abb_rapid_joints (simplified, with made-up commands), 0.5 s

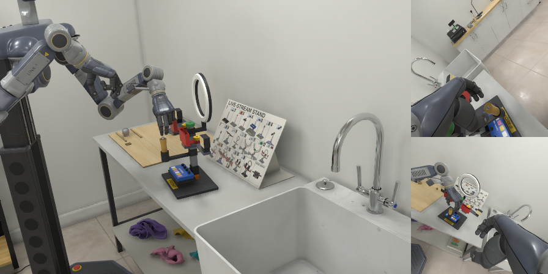R joints 94 82 -51 110 109 -93 -1, 348 -331 494, -7 16 -98, 91 42 0, 35, tips 15 22 124, 23 71 126, 7 72 126, -10 41 66, -21 39 60. L joints -10 35 -16 86 34 -89 -37, 482 -50 261, 0 -1 -100, -33 94 -1, 35, tips 15 -21 124, 24 -71 125, 6 -72 125, -10 -40 66, -21 -40 59. Torso joints 742. Base. Camera 678 -1646 828, -1 93 -36, 100 -1 -8
T_ROB_R: MoveAbsJ [94.0,81.6,-50.7,110.2,109.5,-93.4,-1.0], v10, fine, tool0;
T_ROB_R: g_MoveTo 34.6;
T_ROB_R: Set_thumb [15.0,22.0,124.2];
T_ROB_R: Set_index [23.4,71.5,125.6];
T_ROB_R: Set_middle [6.6,71.7,125.7];
T_ROB_R: Set_ring [-9.8,40.5,66.2];
T_ROB_R: Set_little [-21.5,38.9,59.6];
T_ROB_L: MoveAbsJ [-10.3,34.8,-15.5,85.5,34.3,-89.5,-36.5], v10, fine, tool0;
T_ROB_L: g_MoveTo 35.0;
T_ROB_L: Set_thumb [14.6,-21.5,124.1];
T_ROB_L: Set_index [23.9,-71.3,124.9];
T_ROB_L: Set_middle [6.3,-71.5,125.0];
T_ROB_L: Set_ring [-10.2,-40.4,66.1];
T_ROB_L: Set_little [-21.2,-39.6,58.9];
Set_torso [742.5];
Set_base [0.0,0.0,0.0];

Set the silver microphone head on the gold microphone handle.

T_ROB_R: g_MoveTo 34.9;
T_ROB_R: Set_thumb [14.8,21.5,124.2];
T_ROB_R: Set_index [23.4,71.4,125.6];
T_ROB_R: Set_middle [6.6,71.8,125.7];
T_ROB_R: Set_ring [-9.9,40.6,65.5];
T_ROB_R: Set_little [-21.3,38.9,59.6];
T_ROB_L: MoveAbsJ [-10.3,36.1,-15.4,86.1,34.7,-91.2,-35.5], v30, fine, tool0;
T_ROB_L: Set_thumb [14.7,-22.3,124.1];
T_ROB_L: Set_index [23.9,-71.1,124.9];
T_ROB_L: Set_middle [6.3,-71.4,125.0];
T_ROB_L: Set_ring [-10.2,-39.9,66.2];
T_ROB_L: Set_little [-21.4,-38.6,59.7];
